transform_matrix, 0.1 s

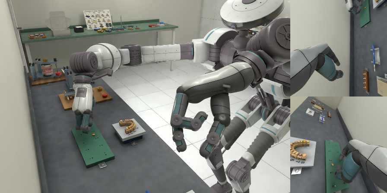R 896 -49 48, 1 0 -100, 50 86 0, 6, tips 24 39 134, 26 77 136, 9 54 93. L 807 422 263, 54 46 -70, -71 70 -8, 10, tips 21 -36 153, 23 -80 155, 9 -55 93. Base. Camera 1046 670 527, -43 -79 -44, -88 48 0
right matrix: -0.863 0.505 0.010 0.896 0.505 0.863 -0.002 -0.049 -0.009 0.003 -1.000 0.048; gripper: 0.006; thumb: 0.024 0.039 0.134; index: 0.026 0.077 0.136; middle: 0.009 0.054 0.093
left matrix: -0.452 -0.711 0.539 0.807 -0.544 0.698 0.465 0.422 -0.707 -0.083 -0.703 0.263; gripper: 0.010; thumb: 0.021 -0.036 0.153; index: 0.023 -0.080 0.155; middle: 0.009 -0.055 0.093
base: 0.000 0.000 0.000

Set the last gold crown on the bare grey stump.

right matrix: -0.833 0.553 0.009 0.894 0.553 0.833 -0.003 -0.048 -0.010 0.003 -1.000 0.044; index: 0.026 0.078 0.136
left matrix: -0.452 -0.711 0.539 0.807 -0.544 0.698 0.465 0.422 -0.707 -0.084 -0.703 0.263; thumb: 0.022 -0.037 0.154; index: 0.023 -0.079 0.155
